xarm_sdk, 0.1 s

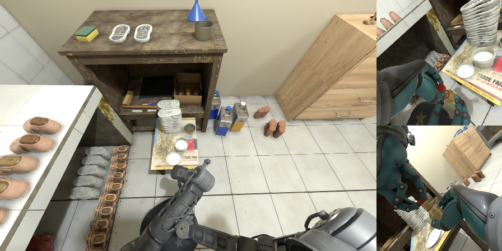R 358 -71 396, 99 6 -15, 8 -99 13, 32, tips 17 23 125, 20 71 126, 4 70 125, -12 67 121. L 370 -66 458, -1 0 -100, -78 -63 1, 15, tips 15 -32 124, 23 -64 125, 6 -61 124, -10 -43 56. Base. Camera 221 -31 1176, 47 -25 -85, -46 -89 0
right.set_servo_cartesian([358.3, -71.4, 395.9, 139.7, -78.5, 44.4])
right.set_gripper_position(282)
right.move_thumb(17.2, 23.3, 124.6)
right.move_index(19.9, 70.7, 125.7)
right.move_middle(3.9, 69.6, 125.3)
right.move_ring(-12.3, 67.0, 120.9)
left.set_servo_cartesian([369.6, -66.3, 458.4, 179.7, 0.3, -50.8])
left.set_gripper_position(133)
left.move_thumb(15.4, -32.2, 123.6)
left.move_index(22.8, -63.8, 125.1)
left.move_middle(5.6, -60.5, 124.2)
left.move_ring(-10.0, -42.9, 55.8)
base.move(0.0, 0.0, 0.0)

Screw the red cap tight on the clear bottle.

right.set_servo_cartesian([359.3, -73.0, 396.4, 140.0, -78.4, 44.2])
right.set_gripper_position(153)
right.move_thumb(18.7, 57.3, 112.5)
right.move_index(20.2, 50.2, 119.6)
right.move_middle(4.3, 58.7, 121.3)
right.move_ring(-12.0, 64.1, 120.3)
left.set_servo_cartesian([370.1, -68.1, 458.8, 179.6, 0.2, -50.9])
left.set_gripper_position(1)
left.move_thumb(16.4, -50.2, 117.6)
left.move_index(21.5, -51.0, 120.8)
left.move_middle(6.6, -56.5, 123.2)
left.move_ring(-10.0, -42.5, 56.0)
base.move(0.0, 0.1, 0.0)
